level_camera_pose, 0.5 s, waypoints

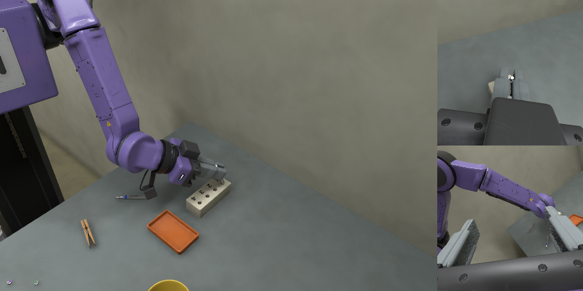R -410 319 461, 89 7 46, 41 32 -85, 94. L 14 572 577, 82 52 26, 29 2 -96, 7. Camera 646, 2 65 76, 100 -3 0
R397580365589507546541532415094 L504643394582552526529502404007

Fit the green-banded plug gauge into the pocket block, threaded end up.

L505642395576565502501502400000
